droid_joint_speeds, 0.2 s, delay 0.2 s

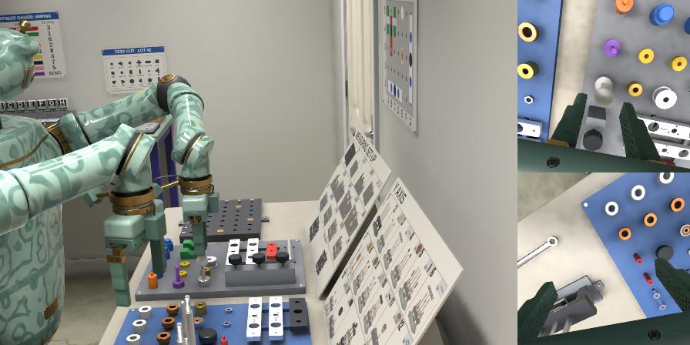R joints 122 53 -98 114 144 -115 108, 447 -239 167, -1 0 -100, 17 99 0, 110. L joints 122 26 -112 106 132 -88 106, 462 94 91, 0 1 -100, -11 99 1, 38. Torso joints 273. Base. Camera 785 -1147 599, -15 95 -27, 99 14 -6

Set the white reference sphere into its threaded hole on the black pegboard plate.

[0.00, 0.00, 0.00, 0.00, 0.00, 0.00, 0.00, 0.00, -0.13, -0.01, -0.05, 0.03, -0.20, 0.11, 0.02, 0.65, 0.000, 0.000, 0.000, 0.00]
